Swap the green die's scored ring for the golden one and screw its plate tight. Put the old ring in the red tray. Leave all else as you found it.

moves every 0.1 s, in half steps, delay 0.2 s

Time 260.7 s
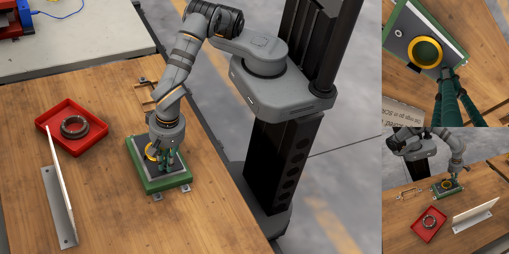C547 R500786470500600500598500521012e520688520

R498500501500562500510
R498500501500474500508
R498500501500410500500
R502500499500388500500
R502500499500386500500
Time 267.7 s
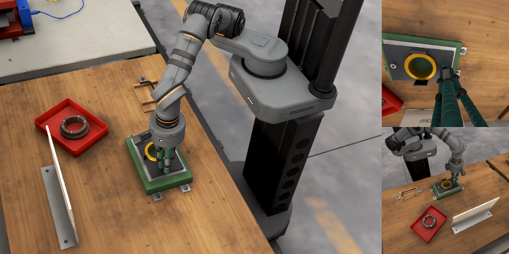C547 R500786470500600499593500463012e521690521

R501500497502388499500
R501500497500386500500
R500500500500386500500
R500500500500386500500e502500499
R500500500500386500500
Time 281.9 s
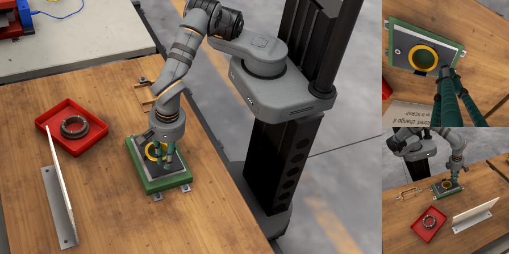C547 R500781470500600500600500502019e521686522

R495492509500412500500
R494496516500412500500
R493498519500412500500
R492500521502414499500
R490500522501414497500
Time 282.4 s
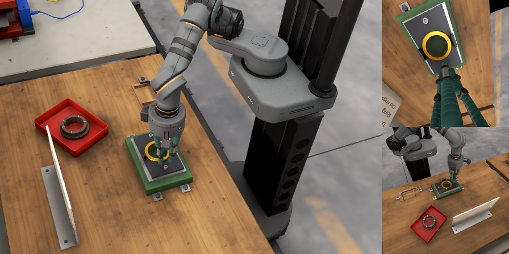C547 R500778473500600500567500574019e521683523

R490500522499412498500
R490500522500412500500
R490498522500412500500
R492500521502412499500
R492500521500412500500e495498513
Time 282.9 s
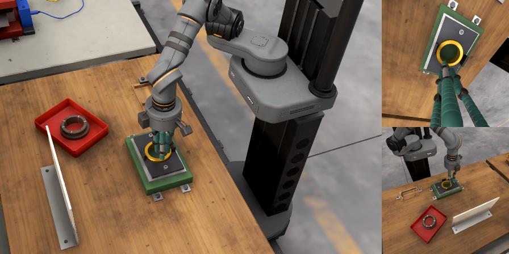C547 R497778479500600500484500599019e519679527

R492500521500412500500e499498516
R491500524500414500500
R492500521502412499500
R489500520502412499500
R489500520500412500500
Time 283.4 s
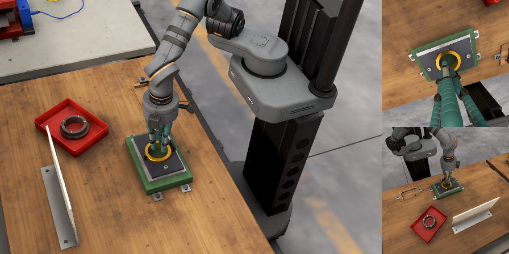C547 R495778485500600500418500557019e519677531

R490500522500412500500
R493500523500414500500
R492500521502414499500
R492500521502412499500
R492500521500412500500e498502514
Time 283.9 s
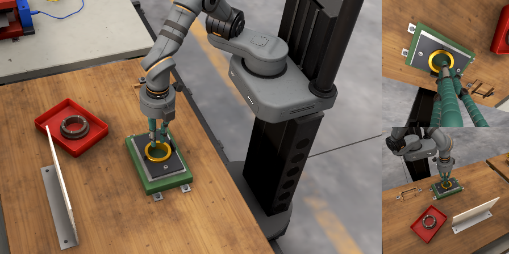C547 R492778490500600500402500479019e518675535

R490500522500412500500
R490500522500414500500
R491500519500412500500
R491500519502412499500
R490500522502406499500
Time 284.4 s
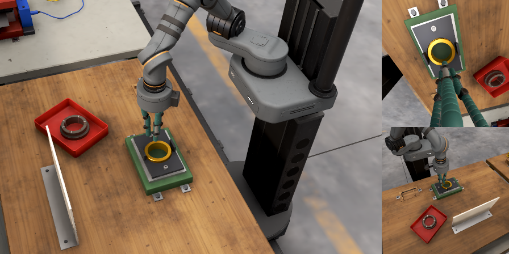C547 R490778496500600500441499419019e518674538

R492502521500404500500
R493506519500422500500
R494508516500448500500
R495510509500474500500
R499512503
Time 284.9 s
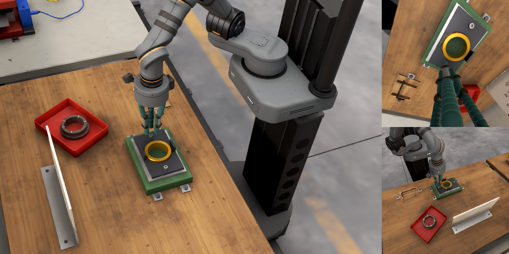C547 R488778501500600500518500402019e517672541

R500508500
hold
hold
hold
hold
hold
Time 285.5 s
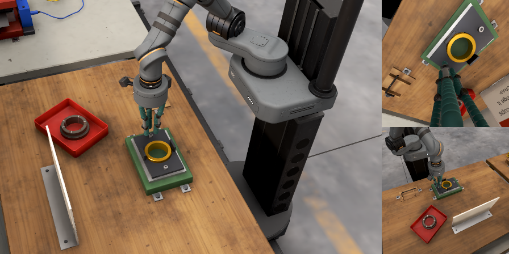C547 R487781502500600500529500404019e516673541

R500506500
R500514500
R500520500
R500522500
R500518500
R500512500
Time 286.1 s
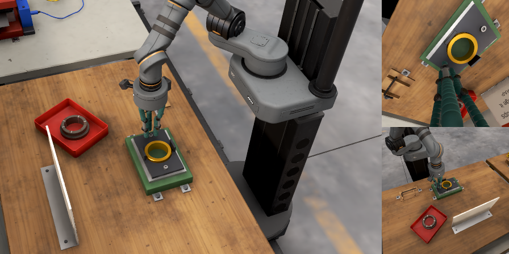C547 R487784502500600500529500404019e515674540

hold
hold
hold
R500500500500500500488
hold
hold
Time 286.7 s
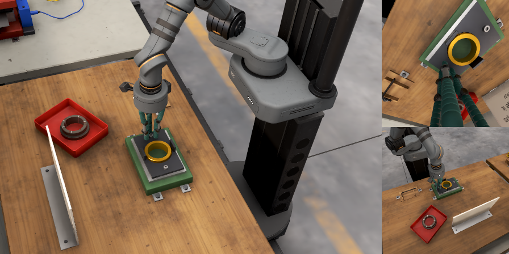C547 R487786502500600500529500404019e515675539

hold
hold
hold
R498500501500524500500
R498500501500568500500e502506505
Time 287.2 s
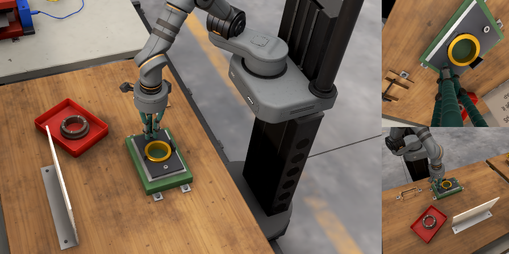C547 R487786502500600500529500404012e515675539

R498500501500602500500
R499500503501612502500
R498500501503614501500
R498500501502612499500
R499500503500612500500e501506506
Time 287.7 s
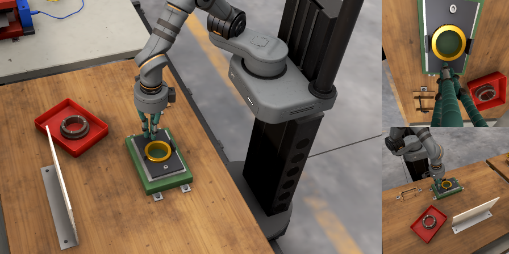C547 R487786502499600500457500410012e515676539

R499500503498614501500
R499500503499614503500
R498498501500614500500
R498498501502612499500
R496500502500614500500e501508506
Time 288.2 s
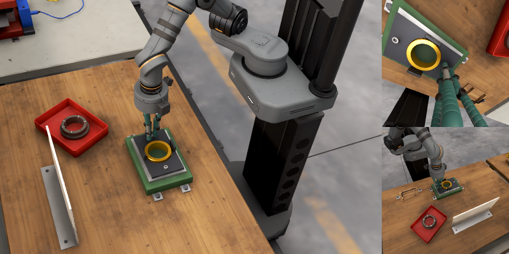C547 R487786502500600500400500502012e515677540

R499500503501612502492
R499500503501612502500
R499500503500614500500
R497500503500614500500
R499500503501616502500
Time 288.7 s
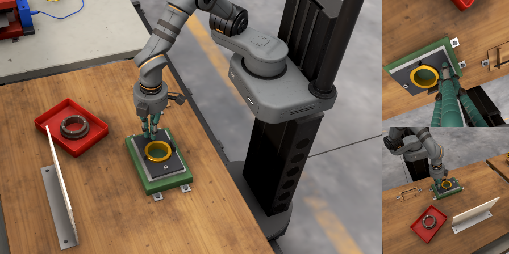C547 R487786502500600500442500581011e516678540

R499500503501614502500
R499500503501616502500
R496500502500614500495e505514506
R497500503500614500500
R496500502501614502500
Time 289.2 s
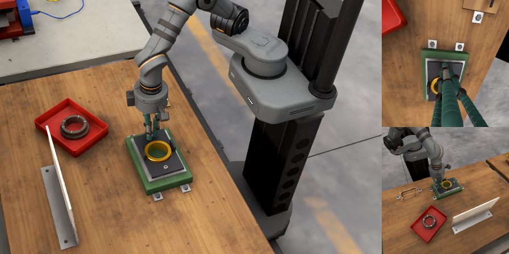C547 R487786502500600500542500591011e516679541

R496500502501590502500
R497500503500546500500
hold
hold
R497500503501498502510
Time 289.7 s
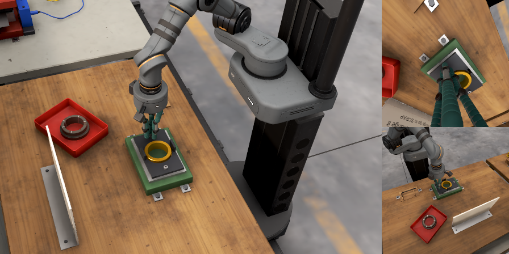C547 R487786502501600500591500541011e517681542

R497500503501498502509
hold
R500502500
R502500499
R502494499
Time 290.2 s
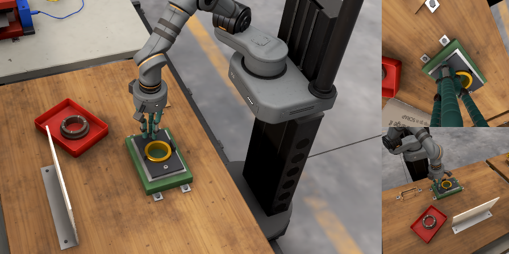C547 R487786502500600500591500541020e517681542

R500484500
R501466508
R502448519500500500540
R504434533500500500540
R504430542500500500540
